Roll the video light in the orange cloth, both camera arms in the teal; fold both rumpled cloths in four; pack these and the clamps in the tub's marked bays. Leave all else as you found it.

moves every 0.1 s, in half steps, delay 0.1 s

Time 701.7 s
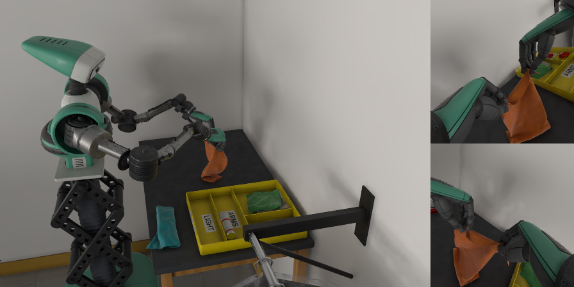C528 R495718649503592538585477547000t516549622i522558627m505543624r487547622l472549609e434677543 L485722678519594473404524515000t515459625i521446626m503451626r487453621l472451609e382719724

R502460516502498493500 L512454523495502494500
R504460515502500493500 L511452522497502492500
R505458516502500493500 L511452522497500492500
R504456519502498493500 L511452522498500494500
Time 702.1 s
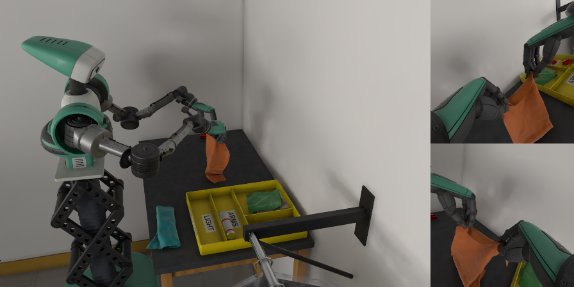C528 R496710653507592539584473547000t516549622i522558627m505543624r487547622l472549609e435675545 L488712682523593470405528515000t515459625i521446626m503451626r487453621l472451609e385716726

R506456518502498493500e508482511 L511452522498500494500
R508456517502500493500e508480511 L511450522498500491500
R508454517504500492500 L510450520498500491500
R507454520504498492500 L510450520497500492500
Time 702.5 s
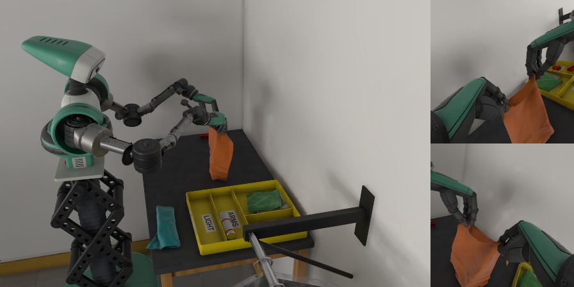C528 R497702656510591541582469548000t516549622i522558627m505543624r487547622l472549609e437672547 L490703686526591469406532514000t515459625i521446626m503451626r487453621l472451609e388713727

R509452518501498492500 L512450519498500494500
R509452518501500492500 L512452519500500493500
R509454518502500493500 L510456517500500493500
R508460517504498495500 L508460517498500494500
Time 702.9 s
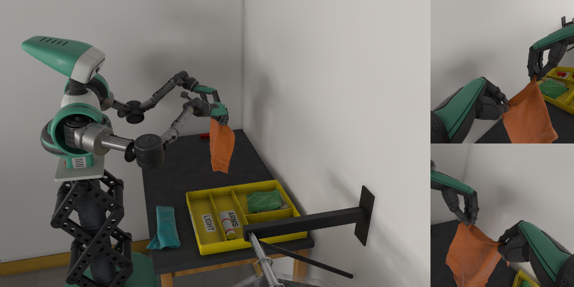C528 R499691660516589542580463548000t516549622i522558627m505543624r487547622l472549609e439669550 L493692690532589468408538514000t515459625i521446626m503451626r487453621l472451609e391709728

R507466512502498496500 L505466514498500494500
R504474509502500496500 L504474509
R504484505 L502486503
hold
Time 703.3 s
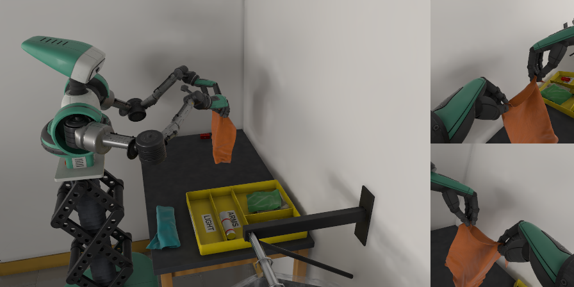C528 R500684663518588544578460548000t516549622i522558627m505543624r487547622l472549609e440667553 L494685693535588467410541514000t515459625i521446626m503451626r487453621l472451609e393707729

hold
hold
hold
hold
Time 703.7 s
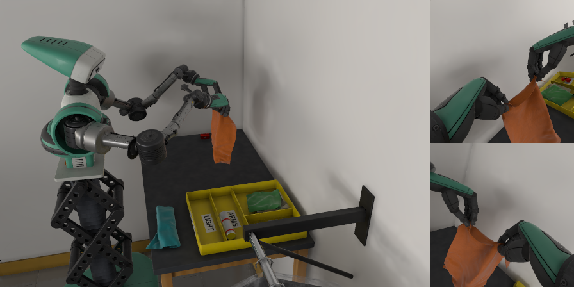C528 R501684663519588544578460547000t516549622i522558627m505543624r487547622l472549609e440667553 L495685693535588467410541514000t515459625i521446626m503451626r487453621l472451609e393706729

hold
hold
hold
hold
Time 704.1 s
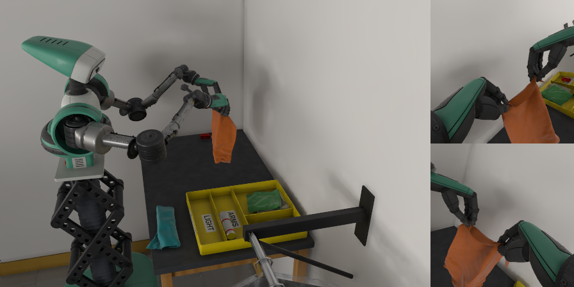C528 R501684663519588544578460547000t516549622i522558627m505543624r487547622l472549609e440667553 L495685693535588467410541514000t515459625i521446626m503451626r487453621l472451609e393707729

hold
hold
hold
hold
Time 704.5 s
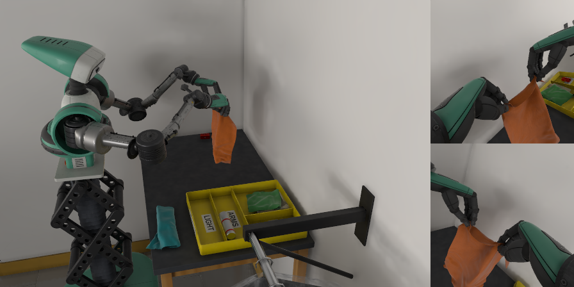C528 R501684663519588544578460547000t516549622i522558627m505543624r487547622l472549609e440667553 L495685693535588467410541514000t515459625i521446626m503451626r487453621l472451609e393707729

hold
hold
R514504502500500497500 L514500505499500498500
R529508506 L529504506500500497500
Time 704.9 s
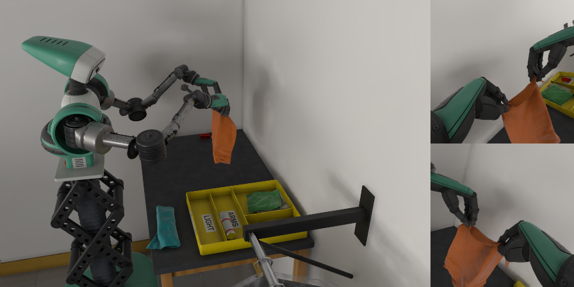C528 R501684663519588544578460547000t516549622i522558627m505543624r487547622l472549609e440667553 L495685693535588467410541514000t515459625i521446626m503451626r487453621l472451609e393707729

R543516508502500496500e506502518 L543512508500500497500
R547520510502500496500 L547518510501500494500
R545524506504500495500 L546522511
R535530506504498495500 L536528508501498494500
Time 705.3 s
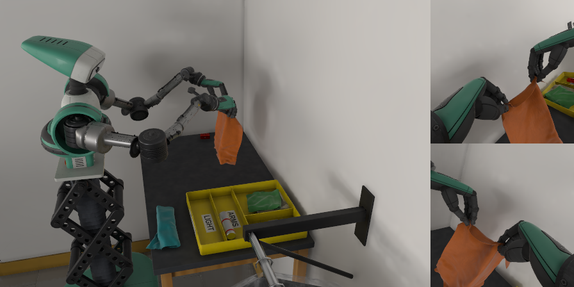C528 R510687665521587545577457547000t516549622i522558627m505543624r487547622l472549609e441668556 L503687695538587467411544514000t515459625i521446626m503451626r487453621l472451609e396705727

R528536504 L528532507
R521542504500500497500 L521540504
R515546504 L517548502
R511550502 L511552502
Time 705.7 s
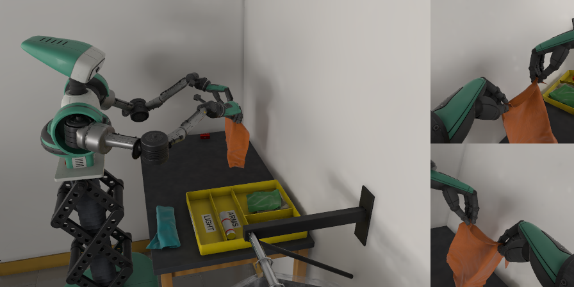C528 R515695666523586546576455547000t516549622i522558627m505543624r487547622l472549609e442672559 L509695696539586467412545513000t515459625i521446626m503451626r487453621l472451609e397706725

R503542500 L500542500501500502500
R489530498500500503500 L489530498502500503500
R471518494496500505500 L471518494501500504500
R454514489496500508500e495498476 L456514491500500507500
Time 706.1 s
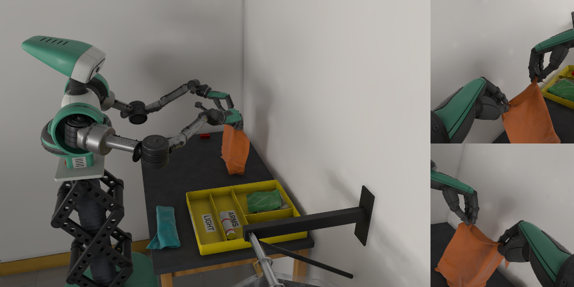C528 R515703666522586546576456547000t516549622i522558627m505543624r487547622l472549609e441676560 L509703696538587468411544514000t515459625i521446626m503451626r487453621l472451609e395709724

R443512488496500508500 L443512488500500507500
R439510488496500505500t501507497i499490496 L440512487502500509500
R442512489495500506500t501509496i498488496m500499499 L443512488502500509500
R444514489496500508500t501512495i498487495m500498499 L447514490502500509500
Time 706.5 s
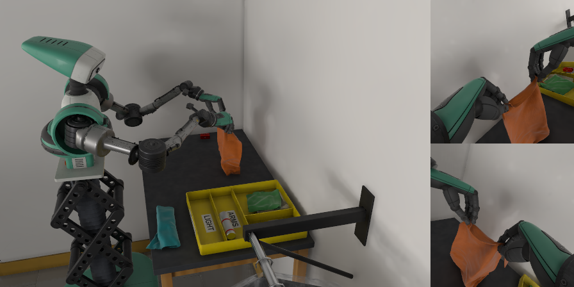C528 R504706664518588543578460548000t516549622i522558626m505543624r487547622l472549609e440677555 L498705694534589469409539514000t515459625i521446626m503451626r487453621l472451609e389713727

R450518490496500508500t501514494i498486495 L452516489500502507500
R453518490496500508500t501512495i499487495 L453518490500502507500
R453518490495498506500t501509496i499488496 L453518490500500507500
R453518490495498506500t500505498i499490497m499500500e492498483 L453520490502500509500
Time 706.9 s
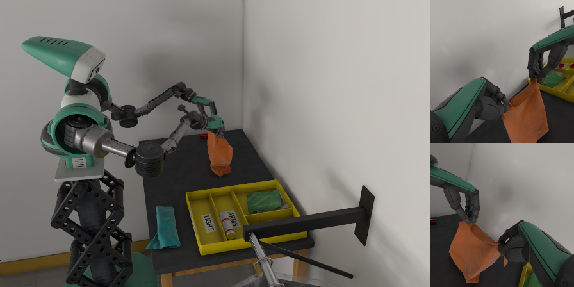C528 R493709662514590541580466549000t516550622i522559627m505543624r487547622l472549609e437678550 L487709692529591469407535514000t515459625i521446626m503451626r487453621l472451609e382716729

R453522490495500506500t500505498e492500483 L454520489502500509500
R457518492498500507500e492502486 L457520490502500509500
R471514494m501500500 L472514493
Ri498490496
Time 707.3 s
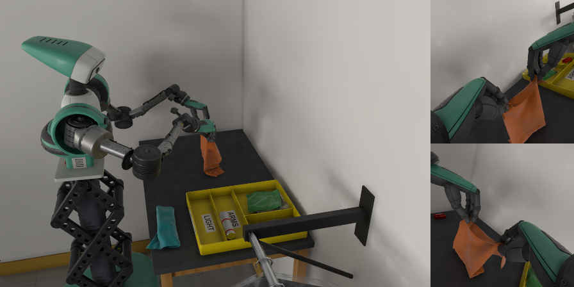C528 R484713660510592538582471550000t516550622i522559627m504543624r487547622l472549609e436679547 L478713690524592470405529514000t515459625i521446626m503451626r487453621l472451609e375718731

R500502500498500501500
hold
hold
hold
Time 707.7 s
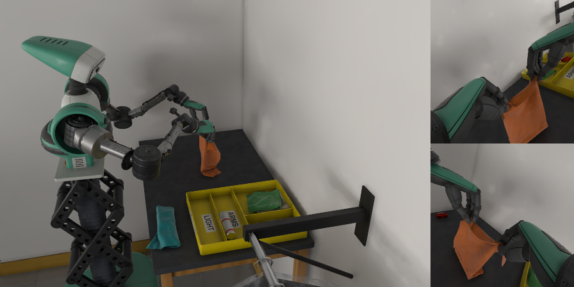C528 R484714660509592538582471550000t516550622i522559626m505544624r487547622l472549609e435679547 L478713690524592470405529514000t515459625i521446626m503451626r487453621l472451609e374718731

hold
R482508496498500501500 L482508496500500503500
R465518494496500505500 L465518494501500504500
R456524491496500505500 L456526491500500507500
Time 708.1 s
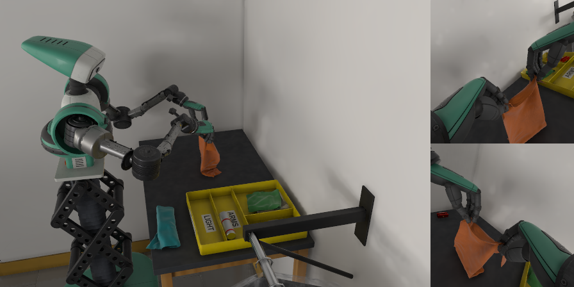C528 R482715659508592537582472550000t516550622i522559626m505544624r487547622l472549609e435679546 L476714689523593470405528514000t515459625i521446626m503451626r487453621l472451609e373718731

R456524491496500505500 L456526491500500507500
R456528491498500507500 L458530491502500509500
R460530493496500508500 L461532492
R461534492495500506500 L461532492500500507500
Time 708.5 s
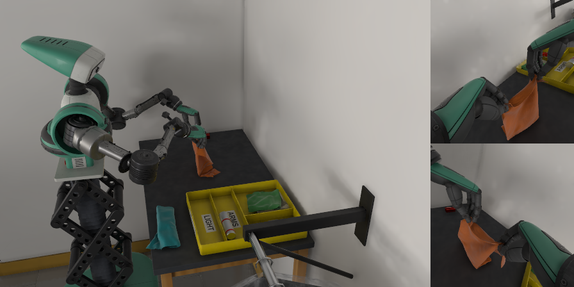C528 R474719658505593535583476551000t516550622i522559626m505544624r487547622l472549609e433681544 L468719688519594471404524514000t515459625i521446626m503451626r487453621l472451609e366720733

R461532492496498505500 L461532492500502507500
R460534493496498505500e494508492 L461534492502502509500
R460534493498500507500e495506494 L461536492503500508500
R462534493495500506500 L462536493502500506500
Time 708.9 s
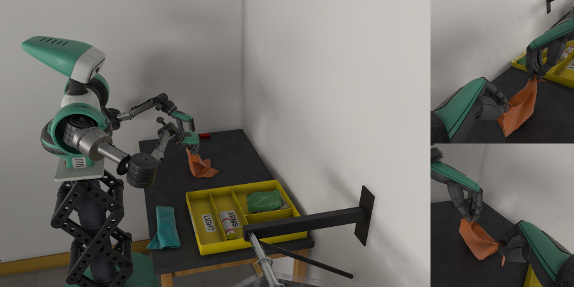C528 R465727656501595533584482552000t516550622i522559626m505544624r487547622l472549609e432684542 L459727686514595471403518515000t515459625i521446626m503451626r487453621l472451609e359721733

R464534492495500506500 L464534492500500507500
R464536492496500505500 L464536492500500507500
R464536492498500507500 L464536492500500507500
R464536492496500505500 L464538492502500506500
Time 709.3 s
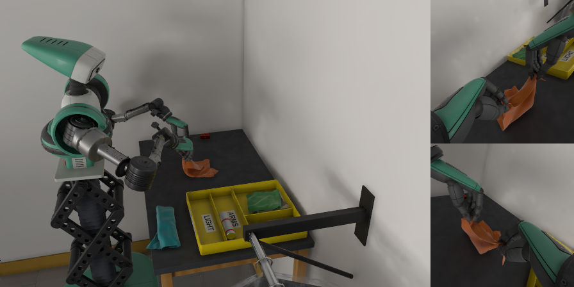C528 R457735654497595530584486552000t516550622i522559626m505544624r487547622l472549609e431686541 L451734685509596472402514515000t515459625i521446626m503451626r487453621l472451609e351722734

R465536494496500505500 L466538491502500506500
R465538494496500505500 L467538492500500507500
R465538494496500505500 L467538492500500507500
R465538494496500505500 L467538492502500506500
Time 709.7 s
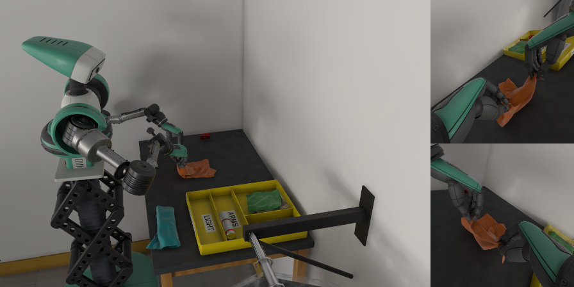C528 R450742653493596528585491552000t516550622i522559626m505544624r487547622l472549609e429690541 L444742683505596473402510515000t515459625i521446626m503451626r487453621l472451609e344722733

R465538494496500505500 L467540492502500506500
R468538494496500505500 L467540492500500507500
R468538494498500507500e493512500 L468540494500500507500
R471536494496500505500e494510502 L471536494500500507500
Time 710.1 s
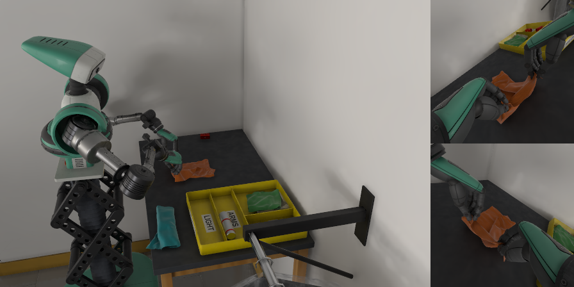C528 R443750652490596526585495552000t516550622i522559626m505544624r487547622l472549609e427694541 L437750682501596473401505515000t515459625i521446626m503451626r487453621l472451609e338722733

R474532495496500505500e494510502 L474532495502500506500
R479526496496500505500e496510501 L478526497501500504500
R483520498 L483520498501500504500
L492510499
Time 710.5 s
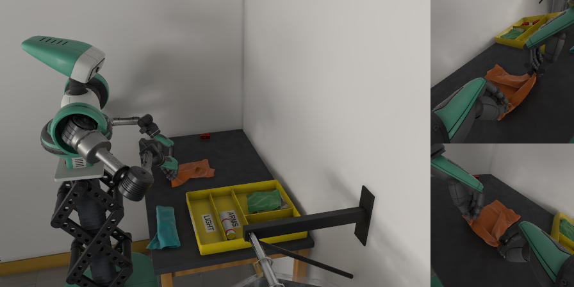C528 R438756650486596524585499552000t516550622i522559626m505544624r487547622l472549609e425696541 L432756681497596474401501515000t515459625i521446626m503451626r487453621l472451609e333720732

R497504500
hold
L500500500
hold
R500504500 L500506500502500499500
R500512500497504500500 L502516499507502500500
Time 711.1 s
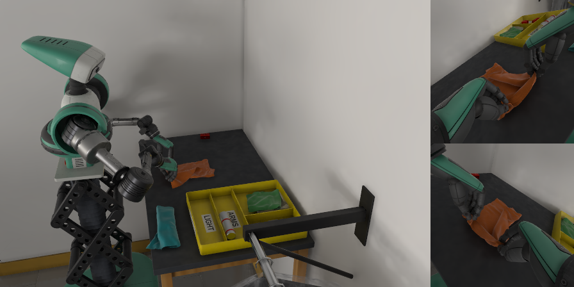C528 R437758650486596524585500552000t516550622i522559626m505544624r487547622l472549609e425697541 L431757681497597474401500515000t515459625i521446626m503451626r487453621l472451609e332720732

R502518499493506498500 L503524498510500500500
R504518499493506498500 L506524498512498499500
R509516498495506496500 L510522500512496499500
R513516500495506496500 L514520502512496499500
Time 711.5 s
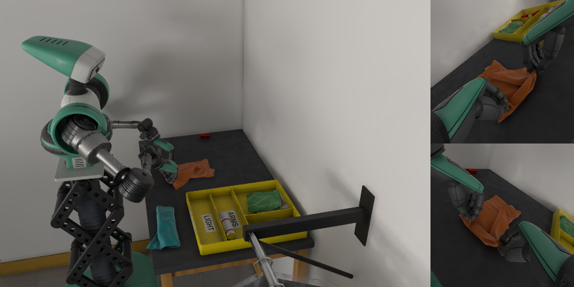C528 R438761650488597521587500549000t516550622i522559626m505544624r487547622l472549609e425699543 L432762681497598481401500514000t515459625i521446626m503451626r487453621l472451609e333722730

R513512500495506496500 L513516500509496498500
R508506501
R503500500 L502502499503498500500
hold
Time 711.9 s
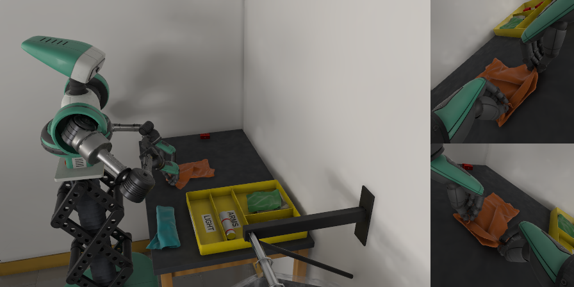C528 R440763650491598518589500546000t516550622i522559626m505544624r487547622l472549609e426700545 L434765681498599486401500512000t515459625i521446626m503451626r487453621l472451609e335724728

hold
hold
Rt500502499i499492497m500502500r500502500l500502500
Rt499490501i499500498m499513502r499511501l498509501
Rt499477502i499509499m499522502r499521500l499520501
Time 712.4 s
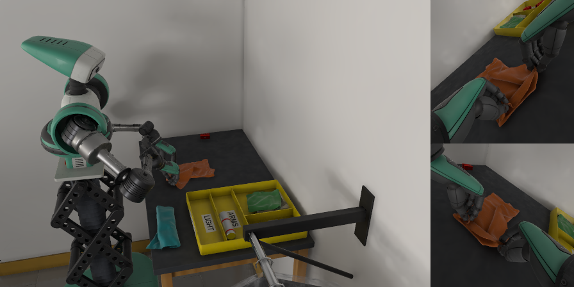C528 R440763650491598518589500546000t516550622i522559626m505544624r487548622l472549609e426700545 L434765681498599486401500512000t515459625i521446626m503451626r487453621l472451609e335724727

Rt499473502i499511499m499525502r500521500l500521500
Rt499478501i500510500m500516500r501513499l502513499
Rt500490500m500508499r501506499l502507499
Rt500497500m500503500
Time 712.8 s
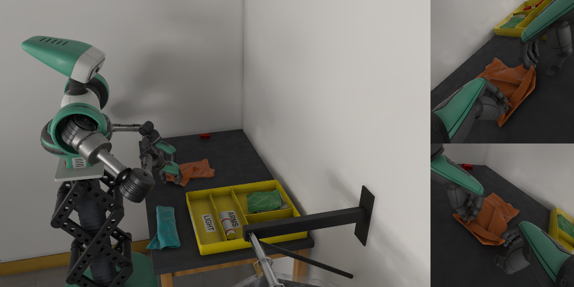C528 R440763650491598518589500546032t515523624i521571625m504569625r487571622l472571610e426700545 L434765681498599486401500512000t515459625i521446626m503451626r487453621l472451609e335724727

Rr500501500
hold
R499498498
R500494497
R502488493
R503480488
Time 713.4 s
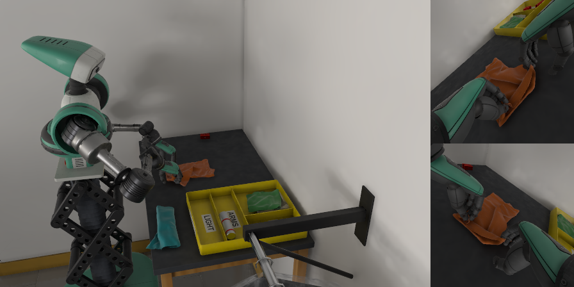C528 R440763650491598518589500546034t515522624i521571625m504571625r487572621l473574609e425700545 L434765681498599486401500512000t515459625i521446626m503451626r487453621l472451609e335724727

R504472482
R507464472498502497500
R510458463494506492500e497472472
R512458453493510488500i500499500e494470469
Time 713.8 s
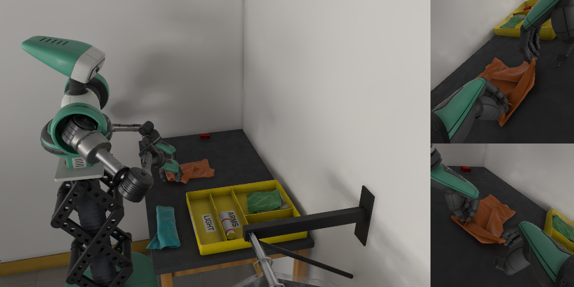C528 R441758647491598518589500546034t515522624i521572625m504571625r487572621l473574609e425697541 L434765681498599486401500512000t515459625i521446626m503451626r487453621l472451609e335724727

R516462448492510486500
R514470449490510487500
R516476458492510489500
R511486472494508492500
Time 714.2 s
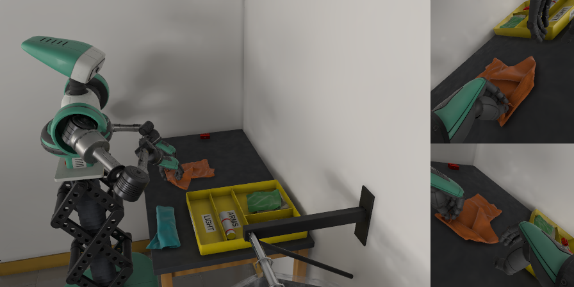C528 R444750636501599513592494540034t515522624i521571625m504571625r487572621l473574609e423691535 L434765681498599486401500512000t515459625i521446626m503451626r487453621l472451609e335725727

hold
hold
R500500500
hold
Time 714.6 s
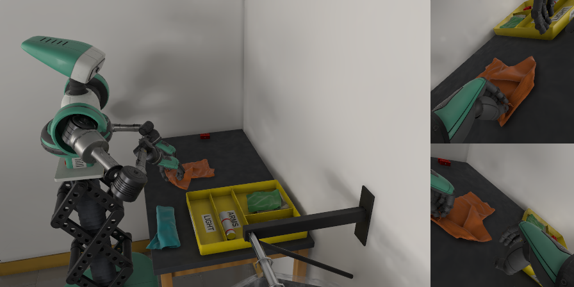C528 R446748632505599510593491537034t515522624i521571625m504571625r487572621l473574609e422690533 L434765681498599486401500512000t515459625i521446626m503451626r487453621l472451609e335725727

R500500500
R503504508498492501500
R508508514496484501500
R512514523494476499500
R515518526494470499500
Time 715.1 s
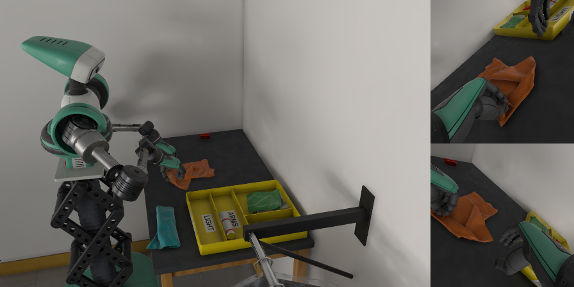C528 R446749634504600509591492541034t515522624i521571625m504571625r487572621l473574609e423690533 L434765681498599486401500512000t515459625i521446626m503451626r487453621l472451609e335725727

R514520529494466502500
R515520526494466502500
R514522525494468502500
R512524523496472501500e518492521
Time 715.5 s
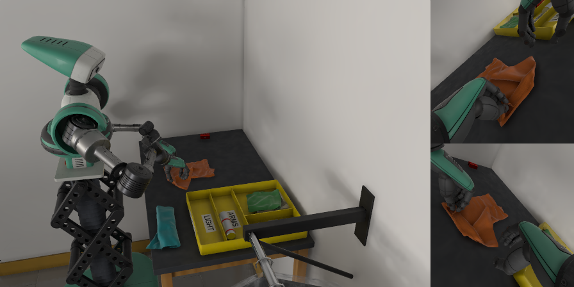C528 R450753640502600504577496563034t515522624i521571625m504571625r487572621l473574609e426690537 L434765681498599486401500512000t515459625i521446626m503451626r487453621l472451609e335725727

R514526522496474501500
R514528522496478501500
R510530517496480501500
R506532511497482500500
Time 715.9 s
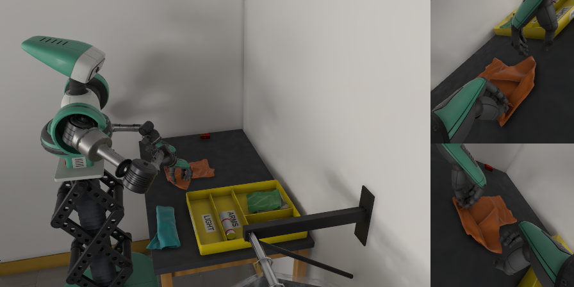C528 R452759644500600501565499576034t515522624i521571625m504571625r487572621l473574609e429689542 L434765681498599486401500512000t515459625i521446626m503451626r487453621l472451609e335724727

R501530504
R500528500500496500500
R499524498
R500520500
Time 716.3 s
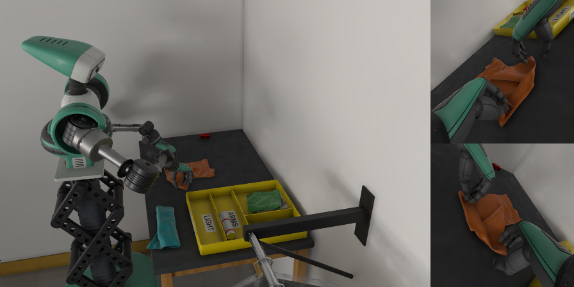C528 R453765645500600500560500580034t515522624i521571625m504571625r487572621l473574609e430691544 L434765681498599486401500512000t515459625i521446626m503451626r487453621l472451609e335724727

hold
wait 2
Rt500502500i500498500m500497500r500497500l500498500
Rt500504500i500496500m500495500r500495500l500495500
R499500498i500496500m500495500r500495500
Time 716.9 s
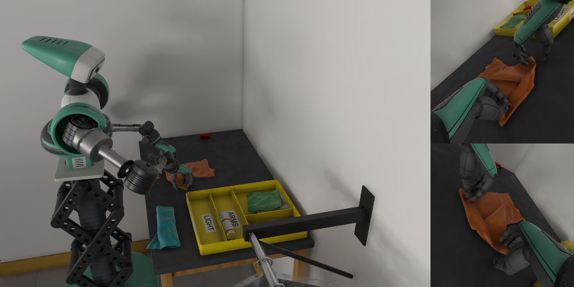C528 R453767645500600500560500580033t515522624i521571625m504571625r487571622l473573609e430692545 L434765681498599486401500512000t515459625i521446626m503451626r487453621l472451609e335724727

R499500498502500499500t500503500i500496500m500495500r500495500l500495500
Rt500503500i500496500m500495500r500495500l500495500
Rt500503500i500496500m500495500r500495500l500495500
Rt500503500i500495500m500495500r500495500l500495500
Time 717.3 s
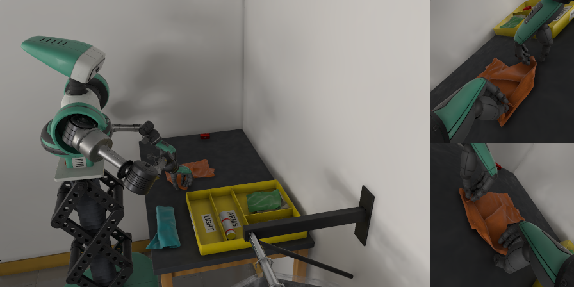C528 R453767645501600500560499580023t515527624i521565625m504564625r487565622l473567609e430692544 L434765681498599486401500512000t515459625i521446626m503451626r487453621l472451609e335724727

Rt500503500i500495500m500495500r500495500l500495500
Rt500504500i500495500m500495500r500495500l500495500
R499500498t500504500i500495500m500495500r500495500l500495500
Rt500504500i500495500m500495500r500495500l500494500
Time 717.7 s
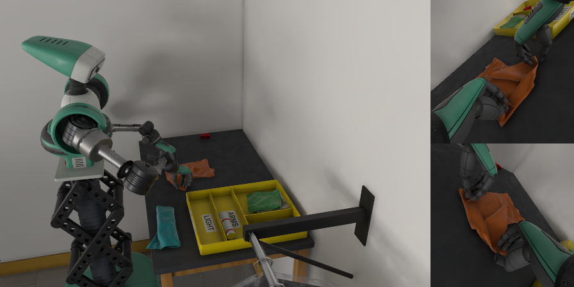C528 R453767645501600500560499580013t515530624i521559625m504558625r487558622l472560609e430692544 L434765681498599486401500512000t515459625i521446626m503451626r487453621l472451609e335724727

Rt500504500i500495500m500495500r500495500l500494500
R500502500t500504500i500495500m500494500r500495500l500494500
R500504500t500504501i500494500m500494500r500495500l500494500
R500504500t499504500i500494499r500495500
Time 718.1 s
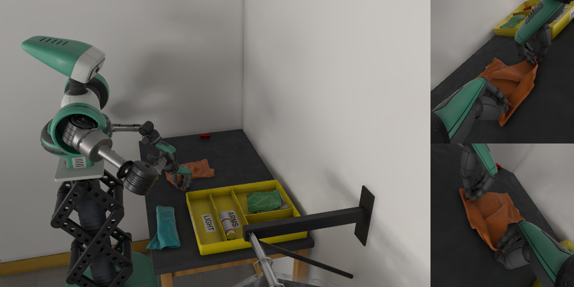C528 R453767644501600500560499580002t516535624i521553626m504551626r487552622l472553610e429692544 L434765681498599486401500512000t515459625i521446626m503451626r487453621l472451609e335724727

R499506498t500505500i500495499m500498500
Rt500507500
hold
Rt500511497i499494498m501497499
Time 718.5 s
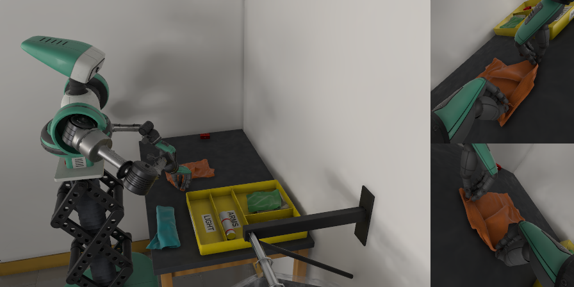C528 R453768645501600501560499580000t515537625i521550626m504547626r487547622l472549610e429692544 L434765681498599486401500512000t515459625i521446626m503451626r487453621l472451609e335724727

Rt501518493i498489496m501495498
Rt502524489i498486494m501494496
hold
Rt503524490
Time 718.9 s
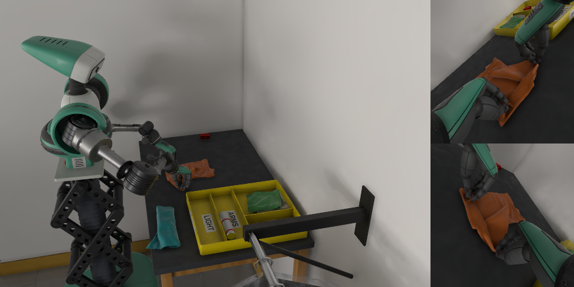C528 R453768645501600500560499580000t514538625i520549625m504547625r487547622l472549609e429692544 L434765681498599486401500512000t515459625i521446626m503451626r487453621l472451609e335724727

Rm500494497
hold
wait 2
R502498499500504500500 L501494502499500498500
R502488499503506500500 L501488502
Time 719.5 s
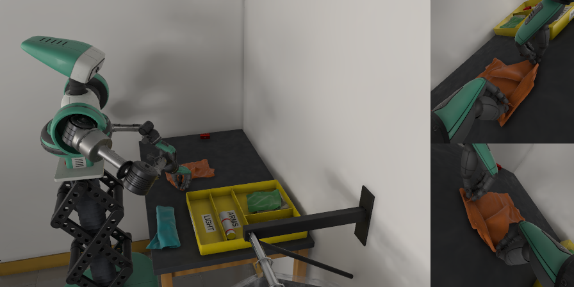C528 R452768645501600501560499580000t514539625i520549625m503546625r487547622l472549609e429692544 L434765681498599486401500512000t515459625i521446626m503451626r487453621l472451609e335724727

R500478500503510500500 L504482502500498497500
R500468500504512502500 L504478502500496497500
R499464498506516501500 L507474502499494496500
R498466497506518501500 L508472504499494496500
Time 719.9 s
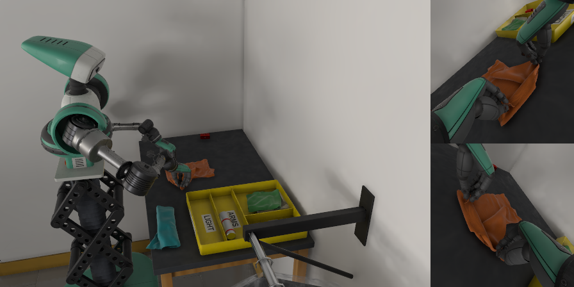C528 R453764645500600502565498576000t514539625i520550625m503546625r487547622l472549609e429692543 L435761681500599486401502510000t515459625i521446626m503451626r487453621l472451609e335724728

R496466498506520501500 L512470506499494496500
R496468498507518502500 L513470508500494497500
R499474498506514501500 L512476506500496497500
R499482498503510500500 L511484504
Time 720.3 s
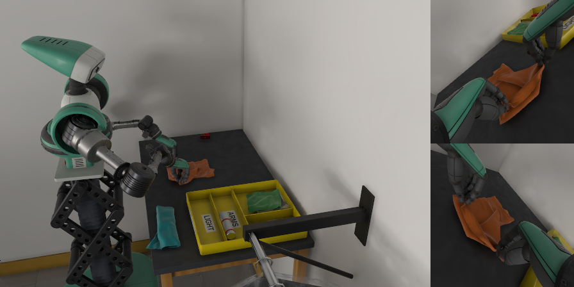C528 R452757644500600507574495567000t514539625i520550625m503546625r487547622l472549609e427692540 L437756682504599486400504506000t515459625i521446626m503451626r487453621l472451609e336725727

L507490502
R500496500501502502500 L501496502500498500500
hold
hold
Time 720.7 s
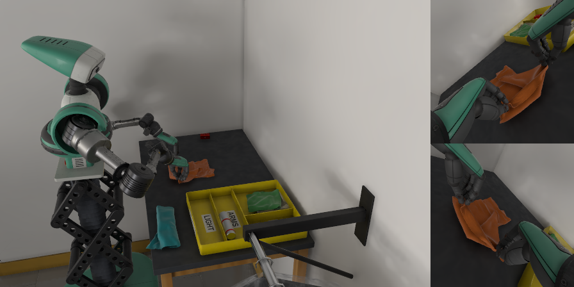C528 R452755644500600509577495563000t514539625i520550625m503546625r487547622l472549609e427692540 L439753683505599486400505505000t515459625i521446626m503451626r487453621l472451609e337725727

hold
R503486500502504499500 L506488501499500498500
R506472501503506498500 L511474502500500497500
R510456503504510495500e506484498 L518458504501500494500
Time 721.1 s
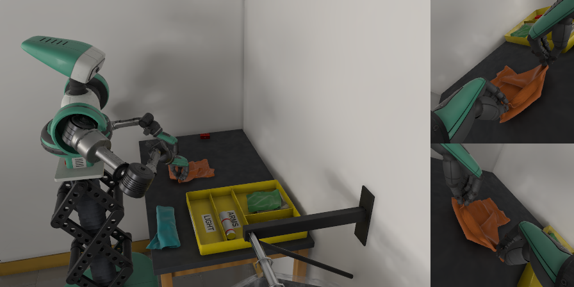C528 R452753644500600510578494562000t514539625i520550625m503546625r487547622l472549609e427692540 L439752683505599485400506504000t515459625i521446626m503451626r487453621l472451609e337725727

R512448503505512496500 L521450504500498493500
R515444504505512496500 L522446506500498493500
R517446502505512496500 L523446508500498493500
R518446504505512496500 L525448506501500494500
